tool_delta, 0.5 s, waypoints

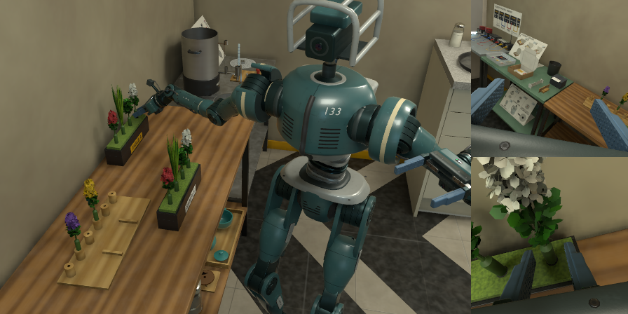R -427 968 1802, -81 55 20, 24 0 97, 38. L 398 609 803, -92 12 -37, -38 -4 92, 110. Base. Camera 1080, 0 56 83, 100 0 0

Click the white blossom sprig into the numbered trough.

R504532415526478479499 L500500500 B500500500
